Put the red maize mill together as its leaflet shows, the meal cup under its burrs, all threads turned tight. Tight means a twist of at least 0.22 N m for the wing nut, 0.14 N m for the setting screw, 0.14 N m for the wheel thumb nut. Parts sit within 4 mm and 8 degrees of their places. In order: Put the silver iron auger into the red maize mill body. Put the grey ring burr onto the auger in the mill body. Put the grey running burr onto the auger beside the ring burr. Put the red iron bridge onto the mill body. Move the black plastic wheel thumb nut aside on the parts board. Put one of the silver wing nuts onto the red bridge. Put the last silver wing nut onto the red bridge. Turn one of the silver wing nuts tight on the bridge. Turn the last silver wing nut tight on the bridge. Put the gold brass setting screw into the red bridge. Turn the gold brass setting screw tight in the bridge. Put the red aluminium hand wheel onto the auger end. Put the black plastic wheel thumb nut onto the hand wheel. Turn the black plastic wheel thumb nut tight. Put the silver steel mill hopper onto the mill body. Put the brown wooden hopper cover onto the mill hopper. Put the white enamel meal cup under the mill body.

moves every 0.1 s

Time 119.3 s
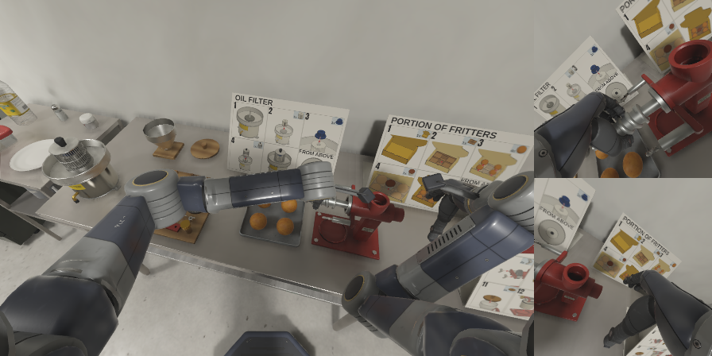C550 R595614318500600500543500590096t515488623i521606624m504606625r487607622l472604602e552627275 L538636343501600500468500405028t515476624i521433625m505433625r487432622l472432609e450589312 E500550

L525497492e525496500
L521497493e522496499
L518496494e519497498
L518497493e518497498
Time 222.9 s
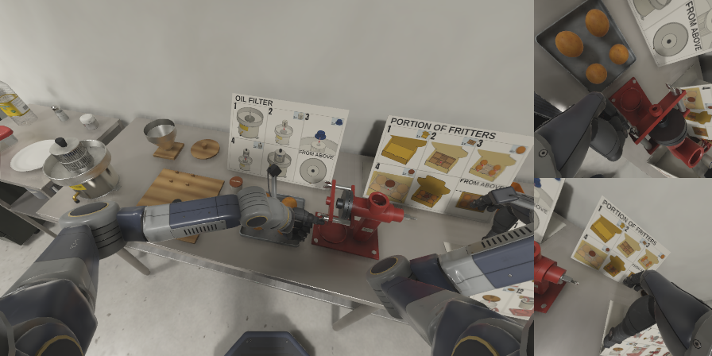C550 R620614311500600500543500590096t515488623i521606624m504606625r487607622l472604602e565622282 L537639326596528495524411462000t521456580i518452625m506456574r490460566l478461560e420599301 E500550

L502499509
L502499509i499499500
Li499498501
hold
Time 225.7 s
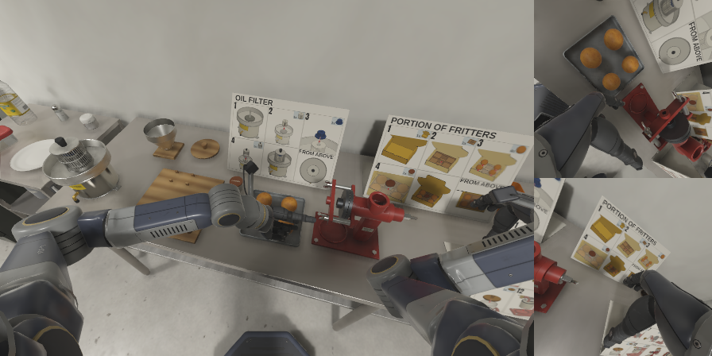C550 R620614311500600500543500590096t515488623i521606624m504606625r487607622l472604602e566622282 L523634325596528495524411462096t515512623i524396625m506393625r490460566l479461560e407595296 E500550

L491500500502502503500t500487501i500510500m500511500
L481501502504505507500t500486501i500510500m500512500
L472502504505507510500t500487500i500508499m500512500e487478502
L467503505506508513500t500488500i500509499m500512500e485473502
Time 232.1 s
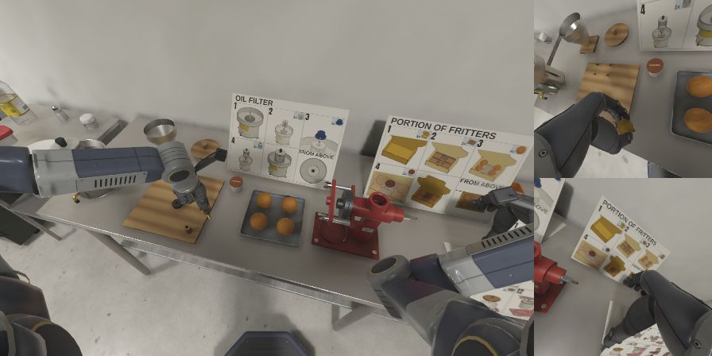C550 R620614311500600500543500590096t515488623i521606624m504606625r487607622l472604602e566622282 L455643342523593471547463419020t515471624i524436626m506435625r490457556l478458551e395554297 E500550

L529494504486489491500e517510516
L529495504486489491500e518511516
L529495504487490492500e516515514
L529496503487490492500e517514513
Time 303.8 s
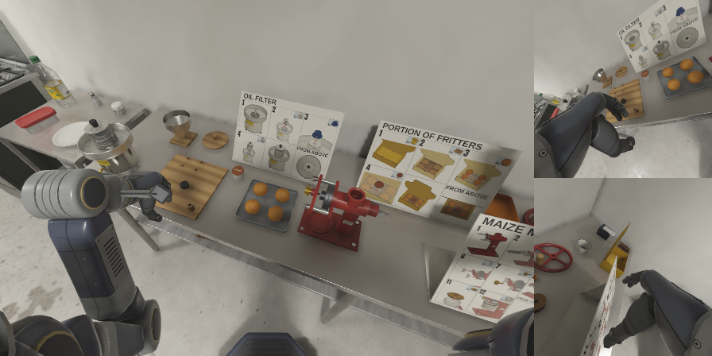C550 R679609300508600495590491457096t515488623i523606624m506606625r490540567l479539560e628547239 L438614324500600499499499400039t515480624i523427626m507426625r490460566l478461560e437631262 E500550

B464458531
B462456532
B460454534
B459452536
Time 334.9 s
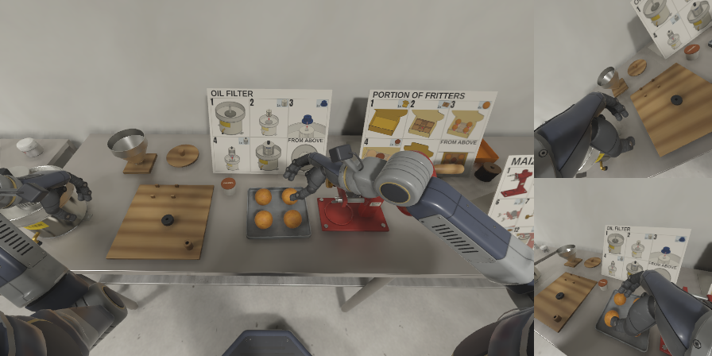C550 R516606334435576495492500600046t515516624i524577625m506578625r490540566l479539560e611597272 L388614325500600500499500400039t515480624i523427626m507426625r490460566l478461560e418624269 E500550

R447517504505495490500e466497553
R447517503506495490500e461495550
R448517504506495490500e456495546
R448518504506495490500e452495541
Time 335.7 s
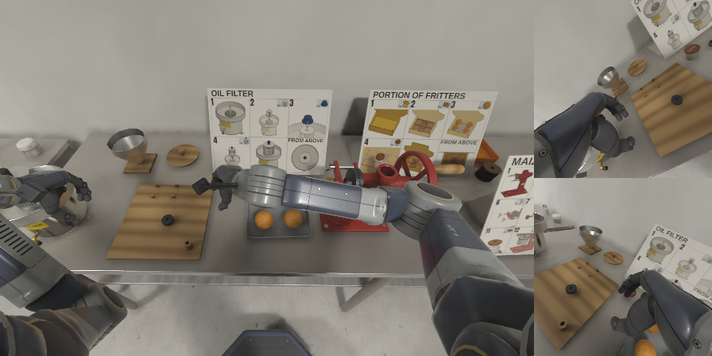C550 R467624338464593500472489595046t515516624i524577625m506578625r490540566l479539560e571592308 L389614325500600500499500400039t515480624i523427626m507426625r490460566l478461560e418624269 E500550

R449520503506495490500e442492513
R449520503506495490500e441491507
R450520502506495491500e441491501
R451521502506495491500e441490496
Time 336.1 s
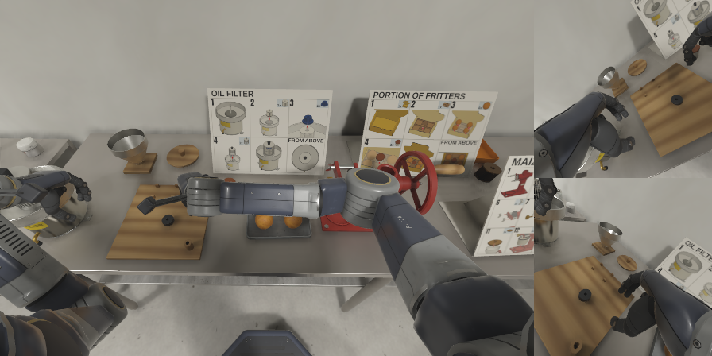C550 R444633339478597506462486591046t515516624i524577625m506578625r490540566l479539560e545588312 L389614325500600500499500400039t515480624i523427626m507426625r490460566l478461560e419624269 E500550

R452523502505495490500
R456522501505495491500
R468521501504496493500
R482518501503498495500
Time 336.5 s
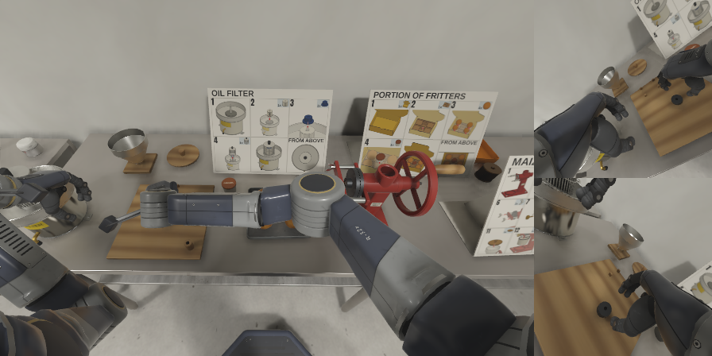C550 R427642340490599511454486587046t515516624i524577625m506578625r490540566l479539560e522585305 L389614325500600500499500400039t515480624i523427626m507426625r490460566l478461560e419624269 E500550

R494510501502499498500
R501503501 L502499499
hold
hold
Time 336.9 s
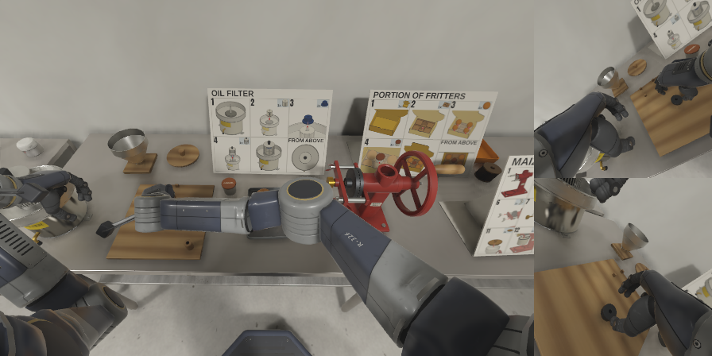C550 R423646340493599513452485586046t515516624i524577625m506578625r490540566l479539560e518586304 L389614325500600500499500400039t515480624i523427626m507426625r490460566l478461560e419624269 E500550

hold
hold
R502500499
R503500500 L502499499
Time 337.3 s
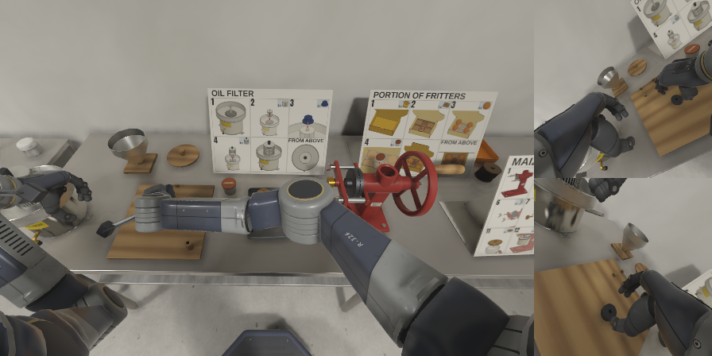C550 R424646340493599513452485586046t515516624i524577625m506578625r490540566l479539560e519586304 L389614325500600500499500400039t515480624i523427626m507426625r490460566l478461560e419624269 E500550

hold
R501499499
hold
hold
R501512499
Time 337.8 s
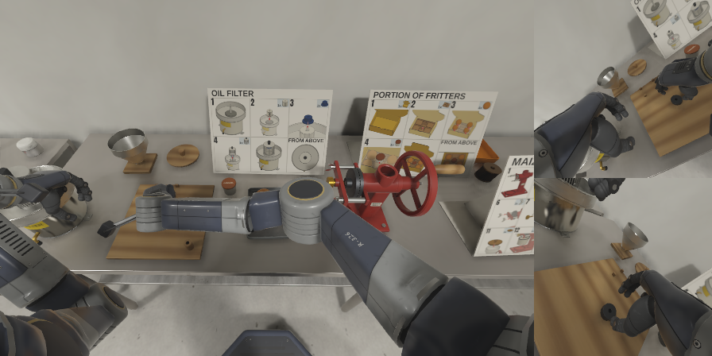C550 R424646340493599513452485586046t515516624i524577625m506578625r490540566l479539560e519586304 L389614325500600500499500400039t515480624i523427626m507426625r490460566l478461560e419624269 E500550

R501524499
R502526499
R502520499e495504495
R501511498e496501497
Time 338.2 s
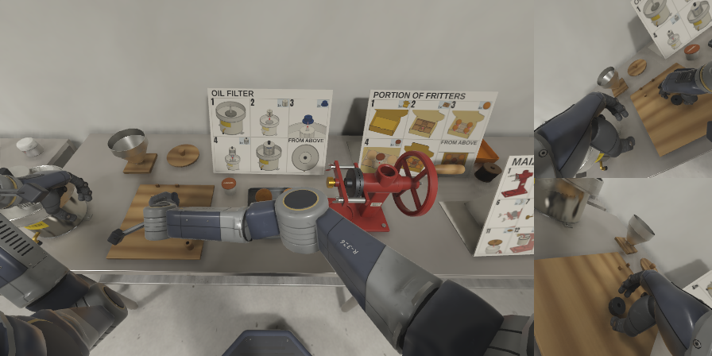C550 R424656340493599513452485586046t515516624i524577625m506578625r490540566l479539560e517590301 L389614325500600500499500400039t515480624i523427626m507426625r490460566l478461560e419624269 E500550

R501503499
hold
Rt500504500i500496500m500496500
Rt500512500i500488500m500488500
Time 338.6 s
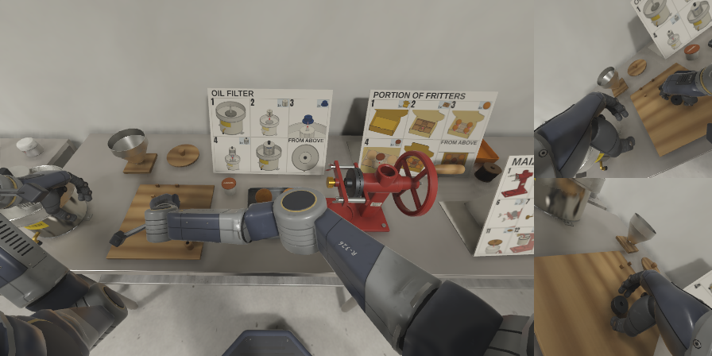C550 R424657340493599513452485586044t515517624i524576625m506577625r490540566l479539560e517590301 L389614325500600500499500400039t515480624i523427626m507426625r490460566l478461560e419624269 E500550

Ri500488500m500488500
Rt500511500i500489500m500489500
Rt501504499i500497499m500498499l500500499
Rt502518494i499492497m500493496r500500497l500500498
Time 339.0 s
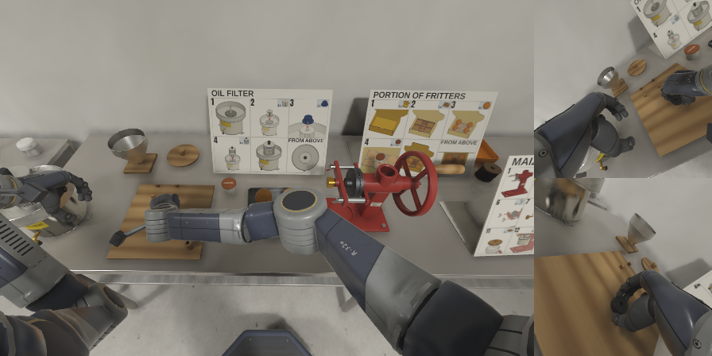C550 R424657340493599513452485586029t515523625i524567626m506567626r490540566l479539560e517590301 L389614325500600500499500400039t515480624i523427626m507426625r490460566l478461560e419624269 E500550

Rt503530489i498487495m499488494l501500497
Rt502524492i498489496m499490496r500500497
Rt502522493i498488496r500500497l501501497
Rr500500497
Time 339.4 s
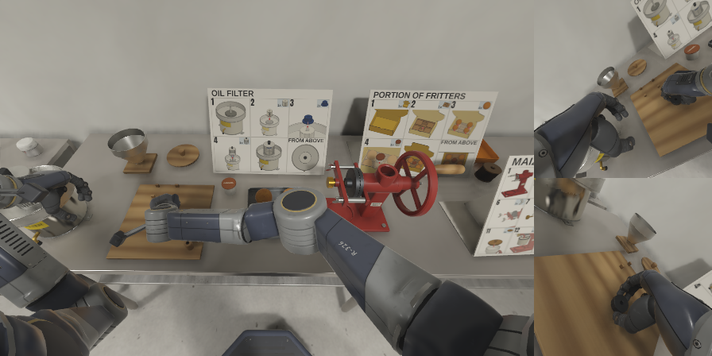C550 R424657340493599513452485586026t515526624i524568625m505567625r490540562l479539556e517590301 L389614325500600500499500400039t515480624i523427626m507426625r490460566l478461560e419624269 E500550

Rr500500497l500500498
Rr500500497l500500498
hold
R501497499r500501497l500501498
R501485499
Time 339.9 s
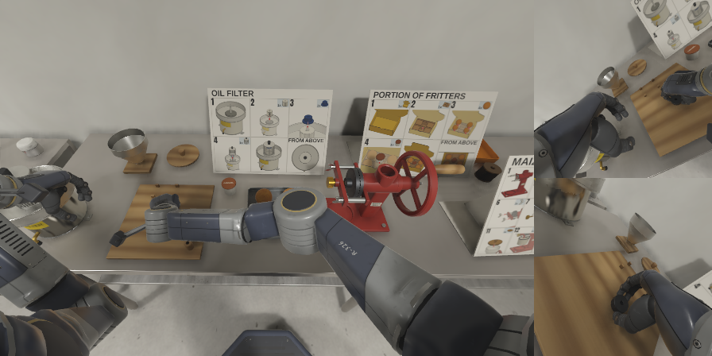C550 R424657340493599513452485586026t515526624i524568625m505567625r491540558l479540553e517590301 L389614325500600500499500400039t515480624i523427626m507426625r490460566l478461560e419624269 E500550

R503471499
R510460500r499501499l500501499
R520455501t502523492i498487496e523484519 L504499499t500501500i500499499m500499500
R530456500t503527491i498485496m500488495r499501499l500501499e531485520 L518498498502503502500
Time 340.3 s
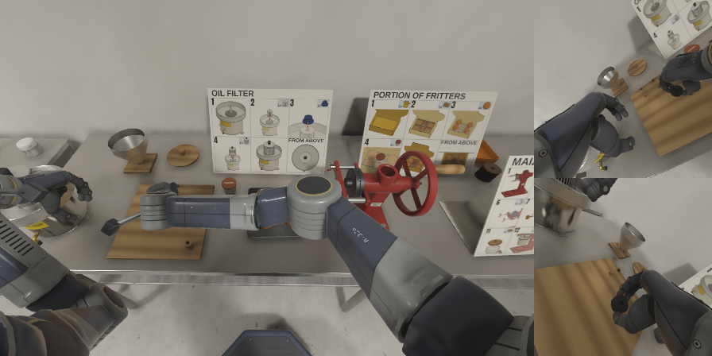C550 R427644341493599513452485586026t515526624i524568625m505567625r490541557l479541552e524585307 L389614325500600500499500400039t515480624i523427626m507426625r490460566l478461560e419624269 E500550

R536459499t503530489i497483495m500487494r500502499e536487518 L534498498504506504500i500499500
R541461498t503531488m500486494e538487516 L547498498506508506500
R544464497499500500500e539489513 L554497498507510507500
R545467496498502502500m500487495e543494509 L556497498507511507500
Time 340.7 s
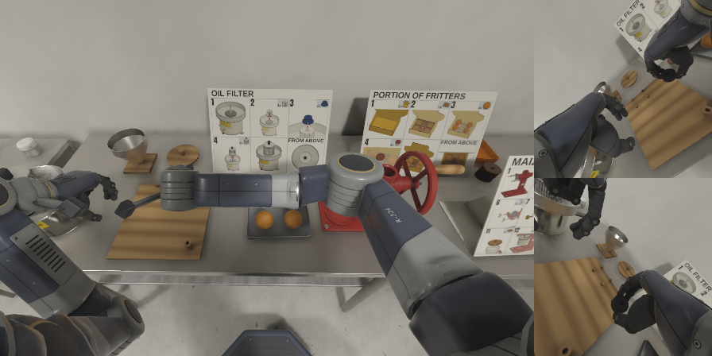C550 R442627340492599513452485586026t515526624i523568625m505566624r490543556l478542551e541580314 L405614324493600507489506401040t515481624i524426625m507425625r490460566l478461560e428629264 E500550

R547469495496503505500e547497505 L555498498507510506500
R549471494494505508500e552500501 L555498499507510506500
R550473494493507511500e555506495 L556498499507510506500
R551475493492507512500e556509489 L556498498507510506500
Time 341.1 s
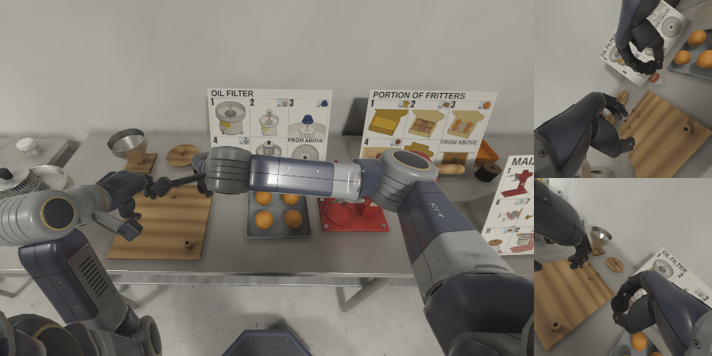C550 R465612338481598507461486591025t515527624i523568625m505566624r490543556l478542551e563580314 L431613325485597520471515406040t515481624i524426625m507425625r490460566l478461560e439633255 E500550

R552477492492507512500e556509484 L556498498507511506500
R552479491492507513500e555513477 L556498498507511507500
R552480491492507513500e553516471 L555498498507510507500
R553482491492507512500e550517465 L555498498507510506500
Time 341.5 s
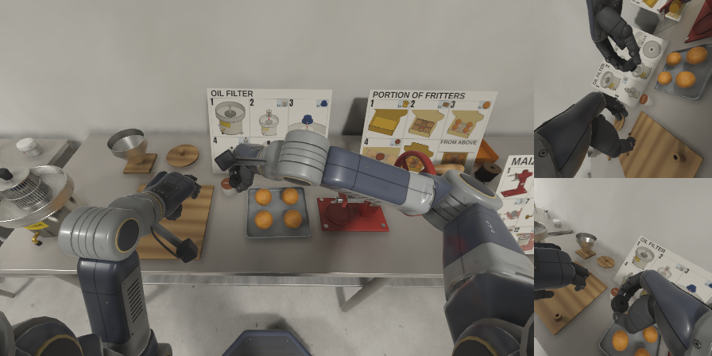C550 R486602334462593500473489596025t515527624i523568625m505566624r490543556l478542551e587586304 L455612325479592533455521413040t515481624i523426625m507425625r490460566l478461560e444635248 E500550

R554484490492507512500e546518458 L554499499507510506500
R554485489492507513500e542520451 L554499498507511506500
R553486488492507513500e536521447 L554498497507511506500
R553488488492507513500e529521443 L554498497507510506500
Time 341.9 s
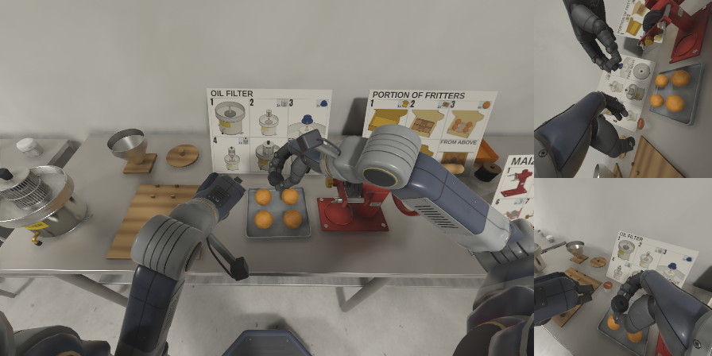C550 R509595330445583495485496599025t515527624i523568625m505566624r490543556l478542551e605594284 L479611325476585546439524424040t515481624i523426625m507425625r490460566l478461560e444635250 E500550

R554490489492507512500 L554499497507510507500
R554491489492507512500 L553499497507510507500
R554492488492507513500 L553498496507511506500
R555494488492507513500 L553498495507511506500
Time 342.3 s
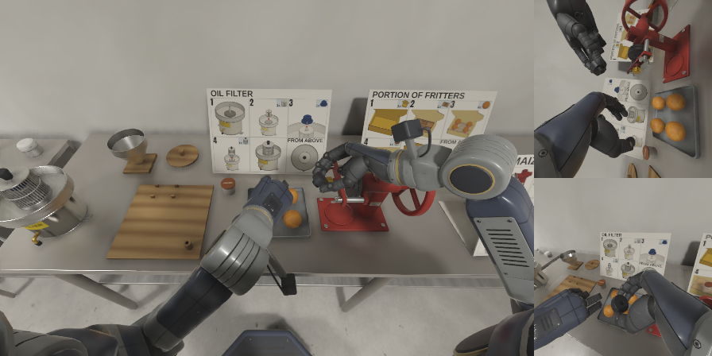C550 R532591325430571493496506600025t515527624i523568625m505566624r490543556l478542551e611604258 L503610324476577559426524437040t515481624i523426625m507425625r490460566l478461560e446633262 E500550

R555496488492507513500e495516453 L553499495507510506500
R554498488492507513500e493512460 L552499494507510506500
R555500489492506513500e492510467 L552499494507511506500
R555502490492506513500e492508474 L552499494507511506500
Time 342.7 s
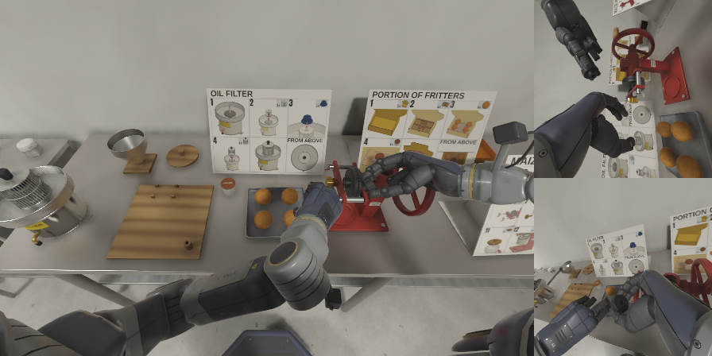C550 R556590320417555494504517598025t515527624i523568625m505566624r490543556l478542551e607611240 L527610323478568570415522452040t515481624i523426625m507425625r490460566l478461560e455627275 E500550

R554504491492507513500e493505480 L552499494507511506500
R554507492493507512500e496503484 L552500493507511506500
R554509493493507512500e499500488 L552500493506511506500
R553512495492507512500t502527490m501489496e501497493 L552500493506511506500
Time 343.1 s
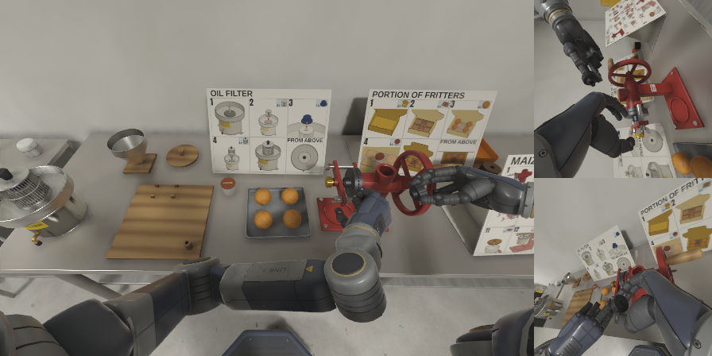C550 R580592317407537499510529595025t515527624i523568625m505566624r490543556l478542551e605612232 L551609320483558580407517468040t515481624i523426625m507425625r490460566l478461560e468620284 E500550

R551515497492507512500t502524492i498485496m501490497e504495497 L552500493507511506500
R550519502493507512500t502526491i498484495e506494502 L552500494507511506500
R548522507493507512500t503529489i498483495m500487495e508493507 L552501494507511506500
R543526514493507512500t502526491i498484495m500488495e510492513 L552501495507511506500
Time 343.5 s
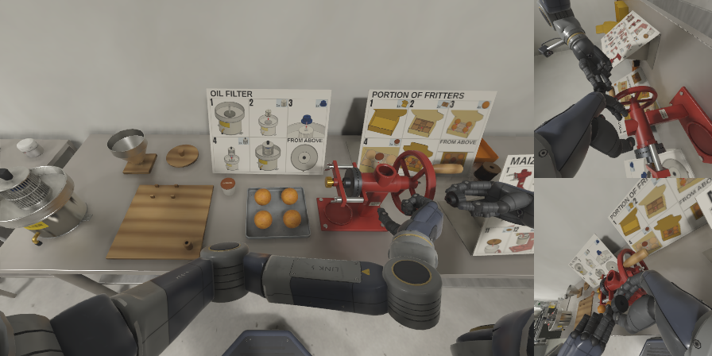C550 R603600318402519506513542590026t514526624i523568625m506567625r490543556l478542551e607610233 L575609318491548587402510485040t515481624i523426625m507425625r490460566l478461560e482610287 E500550

R537529521493506511500t503529490i498483495m499487495 L551502497507511507500
R527531529495504506500t503531488i498482494m499486494 L548504502506511506500
R518531536 L541506508505510505500
R507529542t504530488 L523508515503506503500
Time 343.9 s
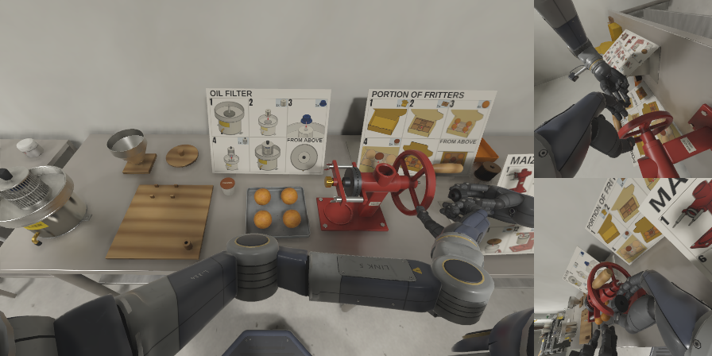C550 R616613331401508510513550586025t513527624i524567625m506567625r490543556l478542551e611605245 L596610319500539592400501500040t515481624i523426625m507425625r490460566l478461560e494600285 E500550

R498526544 L506508519
R490519536500501499500 L498505514
R487511525e498497519
R490505512e499498508
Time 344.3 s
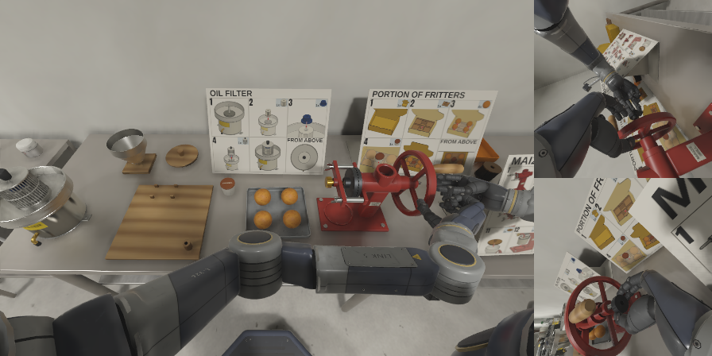C550 R614622346401508510513550586025t513527623i524567625m506567625r490543556l478542551e611603257 L598613324501538592400500501040t515481624i523426625m507425625r490460566l478461560e495599285 E500550

Rt505523493i497486496m500490497
R499499499t505521494i497487496m500491497 L499500498
hold
hold
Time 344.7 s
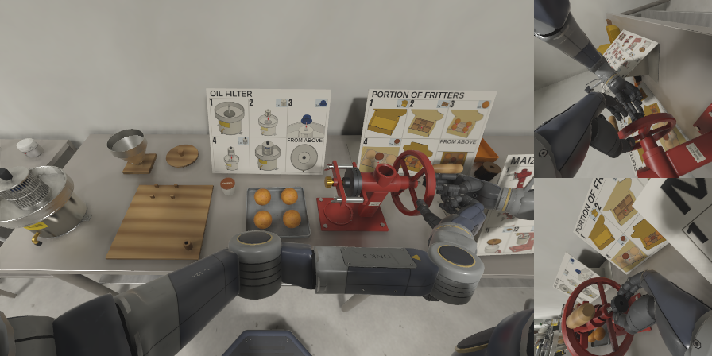C550 R613622347401509511514550586026t515526624i523568625m506567625r490543556l478542551e611603258 L598613324502538592400500502040t515481624i523426625m507425625r490460566l478461560e494599286 E500550

hold
R497498499 L498499499
R496498499 L497499499
hold
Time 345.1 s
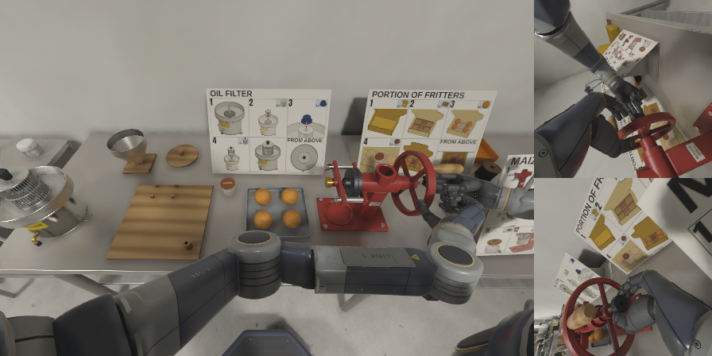C550 R613622347401509511514550586026t515526624i523568625m506566625r490543556l478542551e611603257 L598613324502538592400500502040t515481624i523426625m507425625r490460566l478461560e494600286 E500550

hold
L499501505
L499503509t500495500i500504500m500504500
L498502507t500488500i500512500m500512500
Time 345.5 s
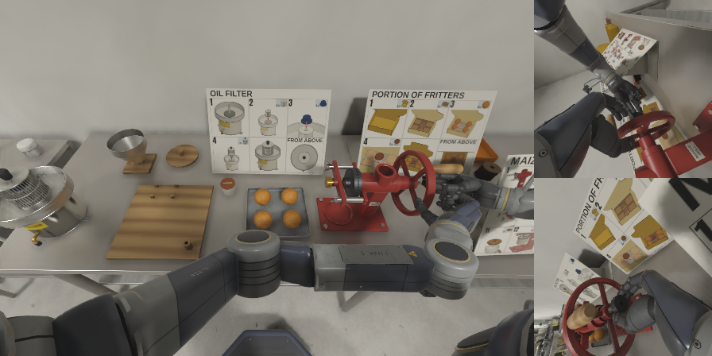C550 R613622347401509511514550586026t515526624i523568625m506566625r490543556l478542551e611603257 L598614327501538592400500502038t515480624i523427625m507426625r490460566l478461560e494600286 E500550

Rt501522493m500492497 Lt500488500i500512500
Lt500489500i500509500m500511500
Lt500497500i500506500m500505500
Lt500500499i500502500m499500500
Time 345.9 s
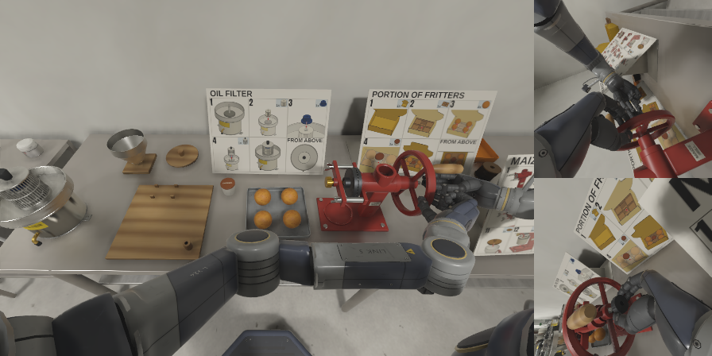C550 R613622347401509511514550586026t514526624i523567625m506566625r490543556l478542551e611603257 L598614327502538592400500502016t515469625i524438626m507438626r490460566l478461560e494600287 E500550

Lt501488495i499507497m499505497r500500499l500500499
Lt503475490i498512495m499510495r500500497l501500497
Lt504468486i497516493m499515493
Lr500500497l501499497
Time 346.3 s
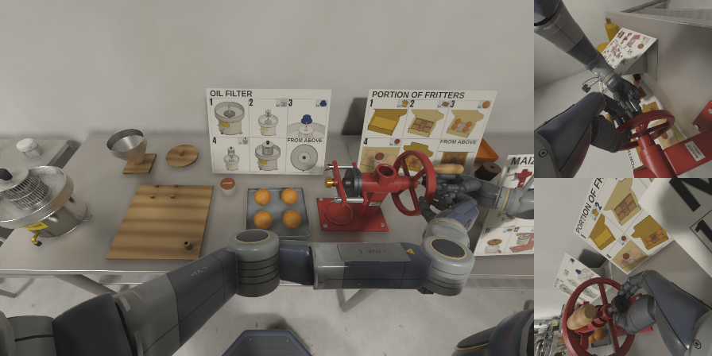C550 R613622347401509511514550586026t514526624i523567625m506566625r490543556l478542551e611603257 L598614327502538592400500502012t515467623i524440625m506439625r490460563l479461557e493600286 E500550

Li497516494r500500497l501499497
Lr500500497
Lr500500497l500500498
hold
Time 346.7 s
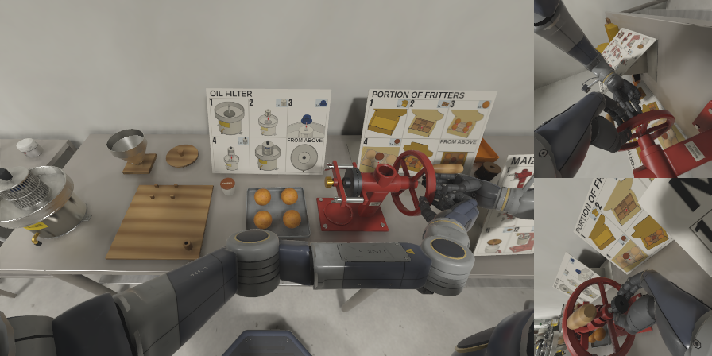C550 R613622347401509511514550586026t514526624i523567625m506566625r490543556l478542551e611603257 L598614327502538592400500502012t515466623i523439625m506439625r491460560l479460554e493600286 E500550

Li498517493r500499497l500500498
L499498498
L499498497
Lt503470487r499499499l500499499
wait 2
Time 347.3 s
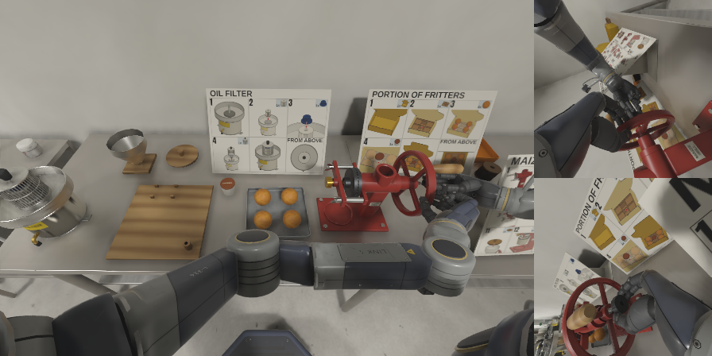C550 R613622347401509511514550586026t514526624i523567625m506566625r490543556l478542551e611603257 L598614327501538592400500502012t515466623i523439625m506439625r490459557l479459552e493600286 E500550

L499493500495500500500r500499499l500499499
L499488503488500500500
L499486505486500500500
L499487504486500500500
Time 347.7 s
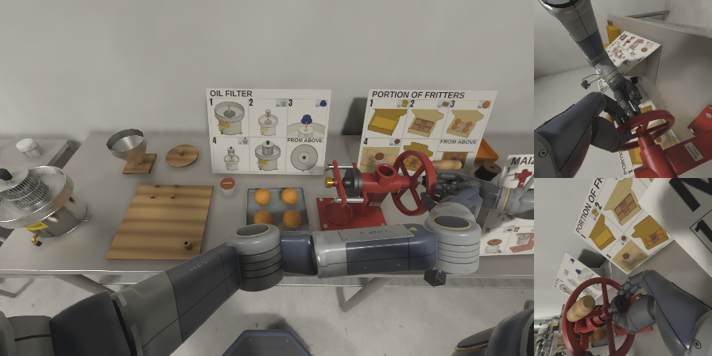C550 R613622347401509511514550586026t514526624i523567625m506566625r490543556l478542551e611603257 L598611329501553585400500502012t515466623i523439625m506439625r490458556l478458551e495597288 E500550

L499487505486500500500
L499487506486500500500
L499488506486500500500
L499489506487500500500
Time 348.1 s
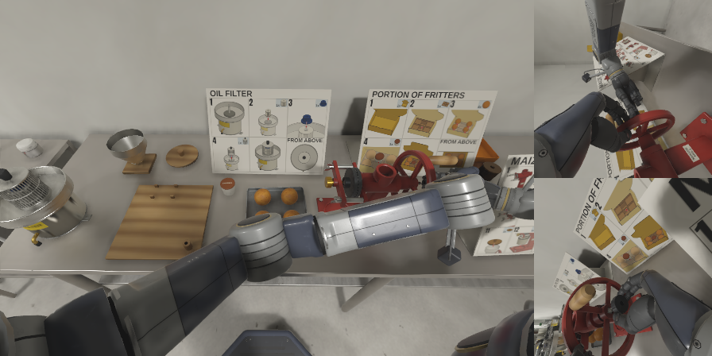C550 R613622347401509511514550586026t514526624i523567625m506566625r490543556l478542551e611603257 L598607332501570571400500502012t515466623i523439625m506439625r490458556l478458551e497591289 E500550

L499492503492500500500
hold
hold
L498498497500500499500
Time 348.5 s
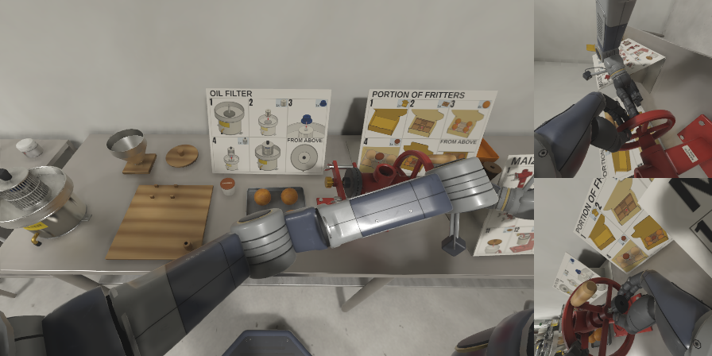C550 R613622347401509511514550586026t514526624i523567625m506566625r490543556l478542551e611603257 L598606333501573568400500502012t515466623i523439625m506439625r490458556l478458551e498589290 E500550

hold
L499498497
R498498498
R493500498500501501500
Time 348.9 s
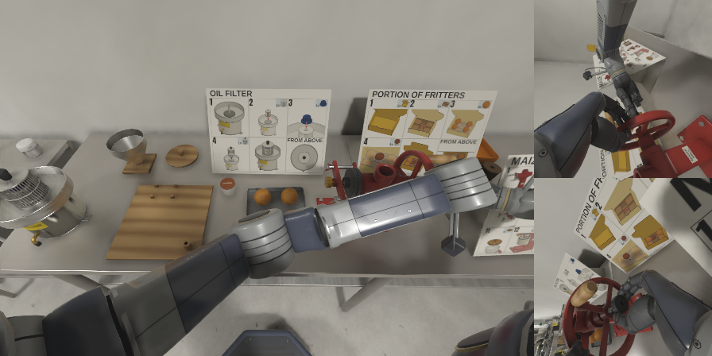C550 R612622347401509511514550586026t514526624i523567625m506566625r490543556l478542551e611603257 L598606332501574568400500502012t514466623i523439625m506439625r490458556l478458551e498589290 E500550

R488501497500501503500
R486500497
R487499498
R491499499
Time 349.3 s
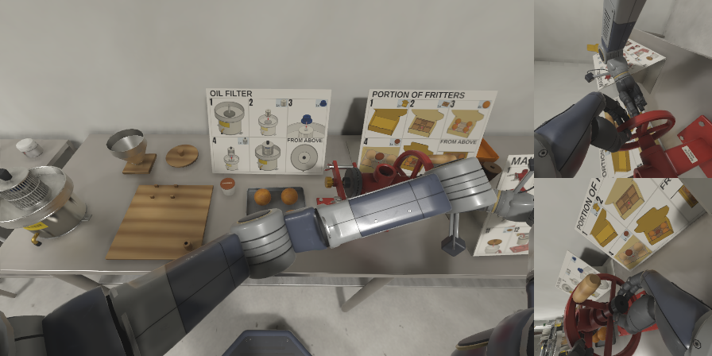C550 R607623347401506512513550585026t514526624i523567625m506566625r490543556l478542551e609607254 L598606333501574568400500502012t514466623i523439625m506439625r490458556l478458551e498589290 E500550

hold
Rt503524492
Rt503522493
R498498498498500500500
R498498499483500500500t503526492i499486496m500490497
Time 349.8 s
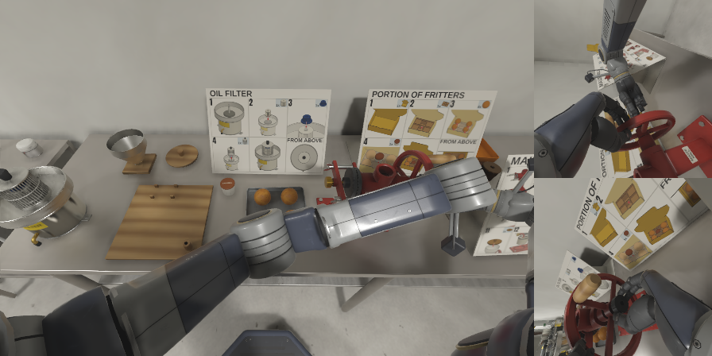C550 R607623347401506512513551585026t514526624i523568625m506567625r490543556l478542551e608607254 L598606333501574568400500502012t514466623i523439625m506439625r490458556l478458551e497589290 E500550

R497497499467500500500t503521494i499489497m500492497
R497497499460500500500t501507498i499496499m500497499e519465520
R498497500461500500500t501499500i499501500m500501500 Lt503471487m500515492r500499500
R499497500475501498500t501498500i499502500m500502500
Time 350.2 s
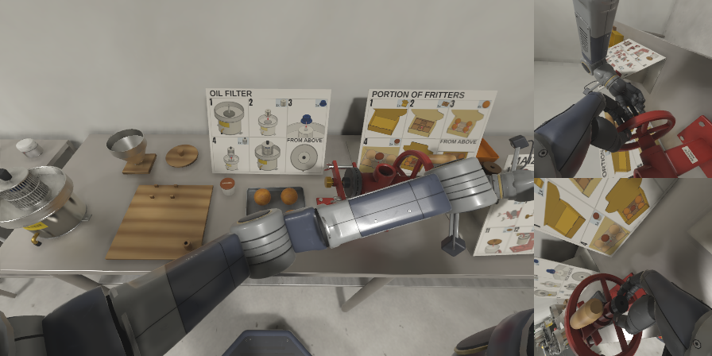C550 R607622347401510507513588546028t513524624i524568625m506568625r490543556l478542551e615595261 L598606333501574568400500502012t514466623i523439625m506439625r490458556l478458551e497589290 E500550

R500498499495501497500t501497500i500503500m500503500
R500500498521501498500i500503500
R500501497542500499500i500501500
R500501497551500500500e478540477
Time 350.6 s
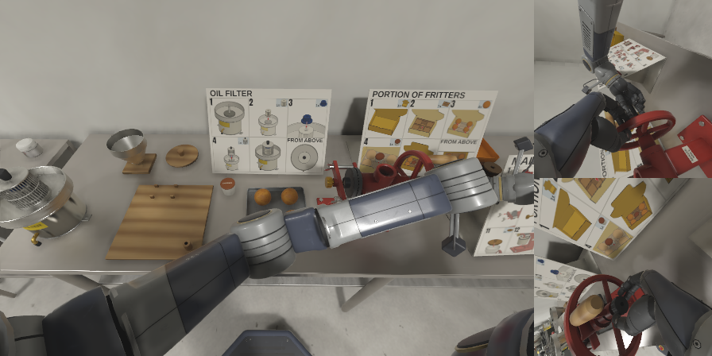C550 R607623347401511511516573566034t514522624i523571625m506570625r490543556l478542551e613601256 L598606332501574568400500502012t514466623i523440625m507439625r490457556l478458551e498589290 E500550

R499500498553500500500t501504500i500497500m501496500r500497510l501497509
R499500499553501500500i500496500
R499501499549501499500t501504500i500496500m500495500
R498501499530501499500t500498500i500496500m500501500
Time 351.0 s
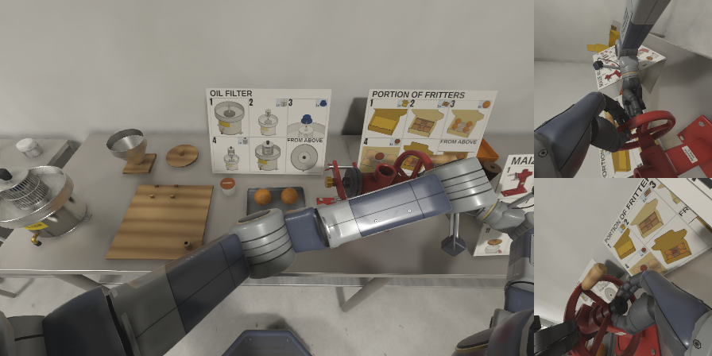C550 R608623347401501516516506599030t516523624i523568625m506567625r490540565l479539560e602614256 L598606333501574568400500502012t515466623i523440625m507439625r490457556l478458551e498589290 E500550

R498500499511500500500t499505499i500498499m500498499
Rt500519496i499493498m500492497r500500498l500500498
R498499498500500500500t501525493i499490497m500489496r500500497
Rt500520495i499491498m500492497r500500497l501500497
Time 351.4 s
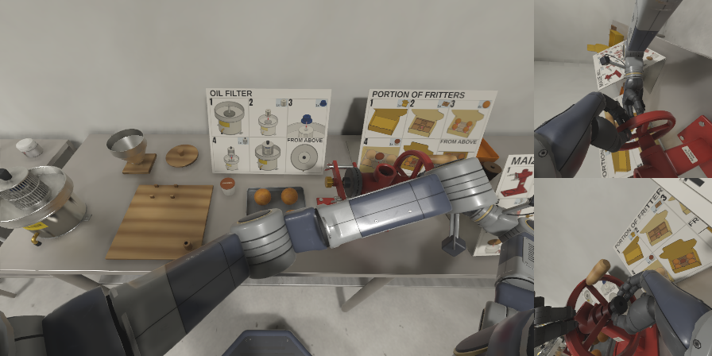C550 R608623347401499516516496599027t516525624i524567625m506566625r490540564l479539558e601614258 L598606333501574568400500502012t514466623i523440625m507439625r490457556l478458551e498589290 E500550

Rt501522493i499489497m499490496r500500497l501501497
R499498499496500500500t501523493r500500497
R499498499477500500500t501524493r500500497l500500498e510493489
R498497499456500500500t501527491i498487496m500488495r500500497l500500498
